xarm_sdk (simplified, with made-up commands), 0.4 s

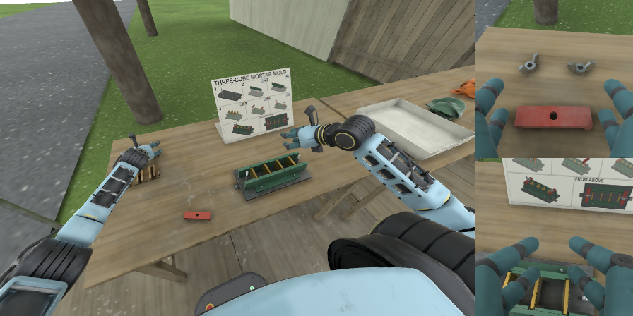R 471 -371 176, 76 11 -64, 14 -99 0, 30, tips 19 -23 131, 19 23 132, -19 23 131, -19 -23 131. L 751 183 40, 82 8 -56, 9 -100 0, 103, tips 19 60 131, 19 -60 131, -19 -60 131, -19 60 131. Base. Camera 125 -29 562, 62 -24 -75, -36 -93 0
right.set_servo_cartesian([471.2, -371.1, 176.3, -179.8, -50.1, 7.9])
right.set_gripper_position(227)
right.move_thumb(18.6, -22.8, 131.0)
right.move_index(18.6, 23.2, 131.6)
right.move_middle(-18.6, 23.3, 131.3)
right.move_ring(-18.6, -23.2, 130.8)
left.set_servo_cartesian([751.3, 182.7, 40.1, -179.7, -55.9, 5.1])
left.set_gripper_position(784)
left.move_thumb(18.6, 59.7, 131.2)
left.move_index(18.6, -59.5, 131.4)
left.move_middle(-18.6, -59.8, 131.1)
left.move_ring(-18.6, 59.5, 131.4)
base.move(0.0, 0.0, 0.0)

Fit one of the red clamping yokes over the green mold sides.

right.set_servo_cartesian([471.2, -370.8, 176.4, -179.8, -50.1, 7.9])
right.set_gripper_position(228)
right.move_index(18.6, 24.1, 131.5)
right.move_middle(-18.6, 24.3, 131.2)
right.move_ring(-18.6, -24.2, 130.8)
left.set_servo_cartesian([750.1, 182.7, 32.3, -179.7, -55.9, 5.0])
left.set_gripper_position(786)
left.move_thumb(18.6, 59.9, 131.1)
left.move_index(18.6, -59.9, 131.3)
left.move_middle(-18.6, -59.7, 131.2)
left.move_ring(-18.6, 58.7, 131.3)
base.move(-0.2, -0.2, 0.0)
